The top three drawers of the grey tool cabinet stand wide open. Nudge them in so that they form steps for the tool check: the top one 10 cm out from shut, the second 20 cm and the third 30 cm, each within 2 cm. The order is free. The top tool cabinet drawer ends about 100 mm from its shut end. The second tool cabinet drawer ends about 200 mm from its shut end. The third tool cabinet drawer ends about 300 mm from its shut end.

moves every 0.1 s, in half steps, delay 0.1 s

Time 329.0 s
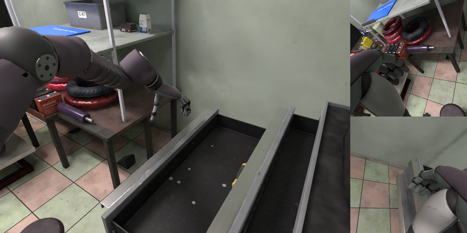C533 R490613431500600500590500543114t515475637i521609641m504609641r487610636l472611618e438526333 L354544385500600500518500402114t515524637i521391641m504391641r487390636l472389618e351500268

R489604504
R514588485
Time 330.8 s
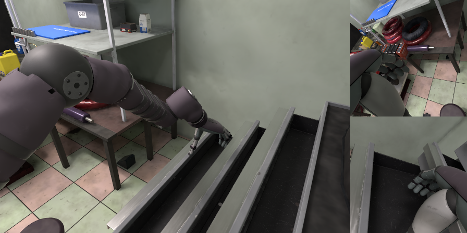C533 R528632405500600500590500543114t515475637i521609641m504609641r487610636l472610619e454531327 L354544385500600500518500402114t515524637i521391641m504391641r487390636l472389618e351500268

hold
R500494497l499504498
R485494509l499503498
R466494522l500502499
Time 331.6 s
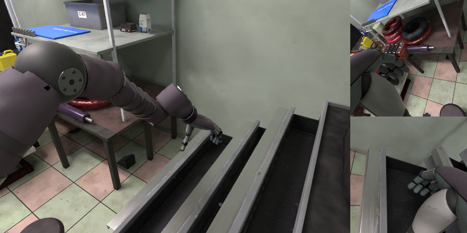C533 R518632412500600500590500543114t515475637i521609641m504609641r487610636l472612617e451531330 L355544385500600500518500402114t515524637i521391641m504391641r487390636l472389618e351500268

R382496578l500499500
R382500578
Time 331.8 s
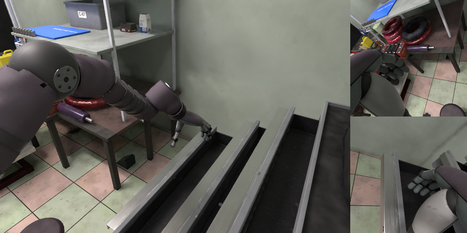C533 R509632418500600500590500543114t515475637i521609641m504609641r487610636l472610619e447531332 L355544385500600500518500402114t515524637i521391641m504391641r487390636l472389618e351500268

R390512574
R400530567l500501500
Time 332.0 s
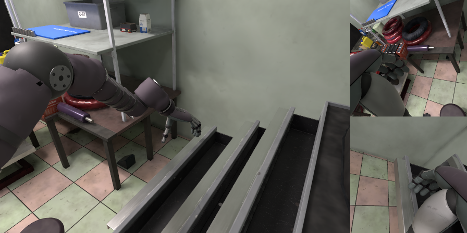C533 R500632424500600500590500543114t515475637i521609641m504609641r487610636l472610618e442532335 L355544385500600500518500402114t515524637i521391641m504391641r487390636l472389618e351500268

R420558552
R441582538e477562543
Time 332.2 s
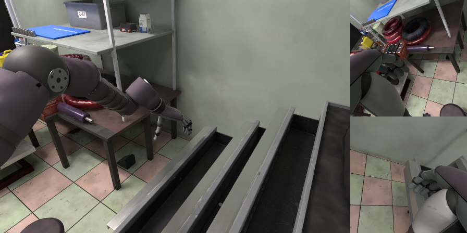C533 R492635430500600500590500543114t515475637i521609641m504609641r487610636l472612618e439535339 L355544385500600500518500402114t515524637i521391641m504391641r487390636l472389618e351500268

R471598518
R498600499
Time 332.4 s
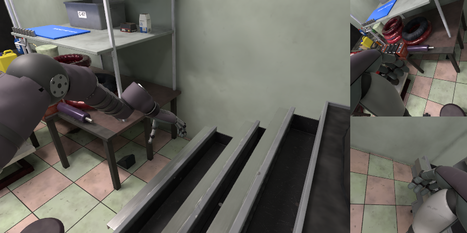C533 R487642433500600499590500543114t515475637i521609641m504609641r487610636l472611618e436539342 L355544385500600500518500402114t515524637i521391641m504391641r487390636l472389618e351500268

R525578481
R539552469
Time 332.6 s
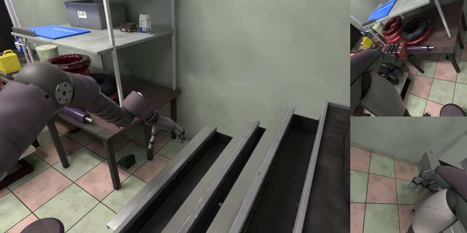C533 R488650433500600499590500543114t515475637i521609641m504609641r487610636l472611618e435544345 L355544385500600500518500402114t515524637i521391641m504391641r487390636l472389618e351500268

R549526462
R556510457
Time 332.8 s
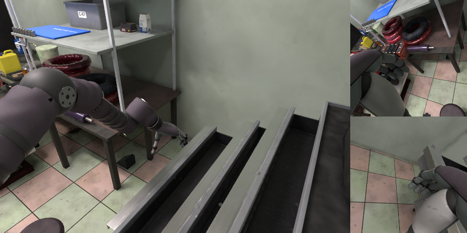C533 R491654431500600500590500543114t515475637i521609641m504609641r487610636l472611618e436547346 L355544385500600500518500402114t515524637i521391641m504391641r487390636l472389618e351500268

R572502447
R584502436l500503498
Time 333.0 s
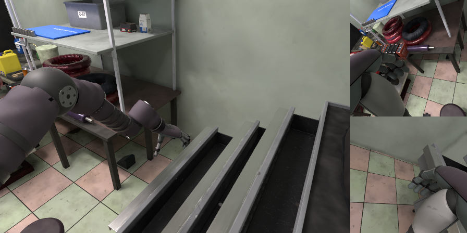C533 R493655429500600500590500544114t515475637i521609641m504609641r487610636l472609619e437547345 L354544385500600500518500402114t515524637i521391641m504391641r487390636l472389618e351500268

R579500440 L500498497
R563496450l499504498
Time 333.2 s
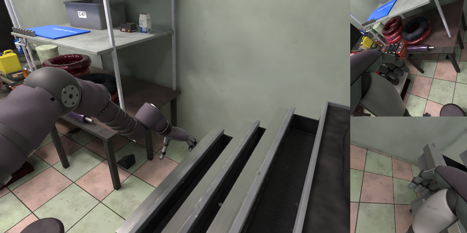C533 R501655424500600500590500544114t515475637i521609641m504609641r487610636l472608620e440546344 L355544385500600500518500402114t515524637i521391641m504391641r487390636l472389618e351500268

R540496468
hold
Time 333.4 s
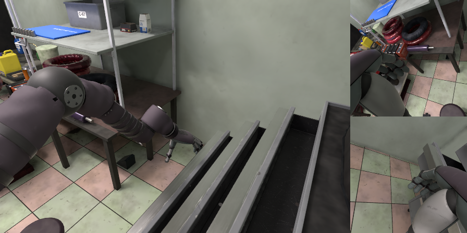C533 R506655420500600500590500543114t515475637i521609641m504609641r487610636l472608620e442545343 L355544385500600500518500402114t515524637i521391641m504391641r487390636l472389618e351500268

R510494490l499505497 L497498498
hold
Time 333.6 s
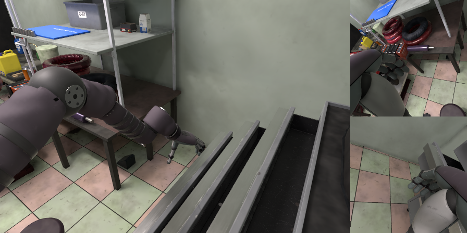C533 R507655419500600500590500543114t515475637i521609641m504609641r487610636l472610619e443545342 L354544385500600500518500402114t515524637i521391641m504391641r487390636l472389618e351500268

hold
R479492511
R454488530l499505497e486500505
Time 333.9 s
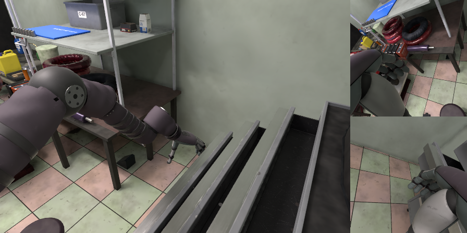C533 R507655419500600500590500543114t515475637i521609641m504609641r487610636l472610619e443545342 L354544385500600500518500402114t515524637i521391641m504391641r487390636l472389618e351500268

R425474551
R411458560l500501500
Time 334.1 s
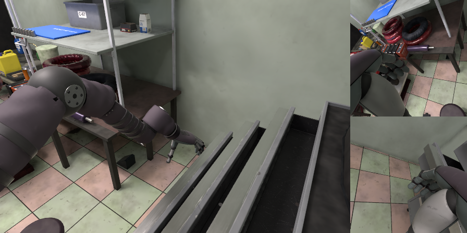C533 R505655421500600500590500543114t515475637i521609641m504609641r487610636l472612618e442545342 L355544385500600500518500402114t515524637i521391641m504391641r487390636l472389618e351500268

R411434560l500499501
R420416552 L498500496
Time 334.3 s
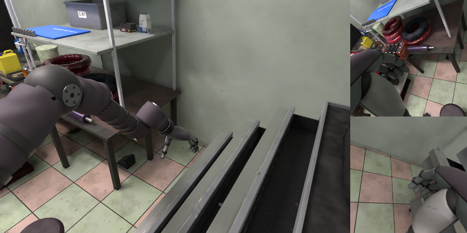C533 R499653425500600500590500543114t515475637i521609641m504609641r487610636l471613617e440544343 L355544385500600500518500402114t515524637i521391641m504391641r487390636l472389618e351500268

R437412540
R455420526
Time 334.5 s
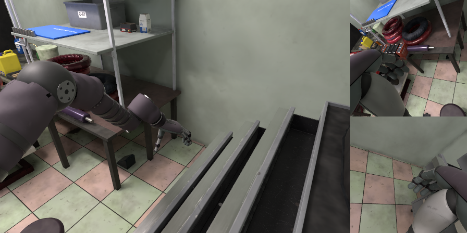C533 R492647430500600500590500543114t515475637i521609641m504609641r487610636l472611618e437542343 L354544385500600500518500402114t515524637i521391641m504391641r487390636l472389618e351500268

R473444515
hold
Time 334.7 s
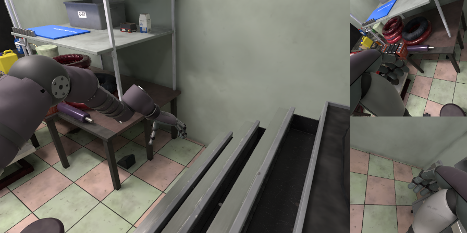C533 R488640433500600500590500543114t515475637i521609641m504609641r487610636l472610619e436539342 L355544385500600500518500402114t515524637i521391641m504391641r487390636l472389618e351500268

hold
Rl500501499
